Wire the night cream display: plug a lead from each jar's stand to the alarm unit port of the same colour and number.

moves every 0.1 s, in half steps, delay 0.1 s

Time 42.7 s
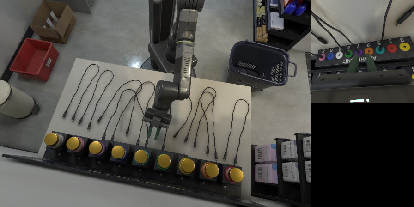C569 R500703286476570433594500466021e534623406

R596500531500528498500
R590500529500528500500
R580502527500524500500
R561502521500518498500
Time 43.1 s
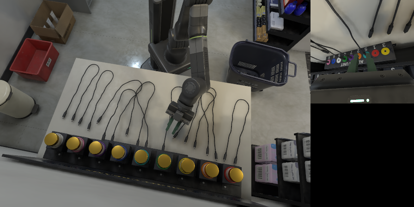C569 R520702293462570440585500447021e541621410

R540500515500512498500
R523500509500506500500
hold
hold
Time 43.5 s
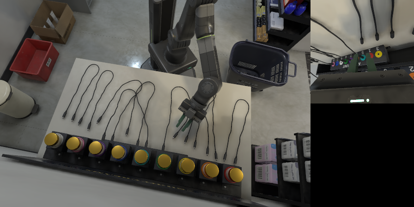C569 R530703296457570444579500439021e545621410

hold
hold
R496510497
R491522491500502500500
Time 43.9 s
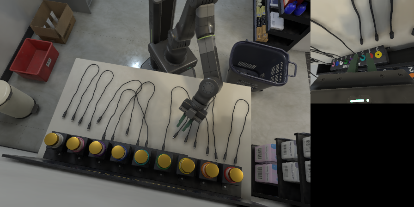C569 R530703296457570444579500439021e545621410

R486538484
R483548478
R486550482500502498500
R491544489
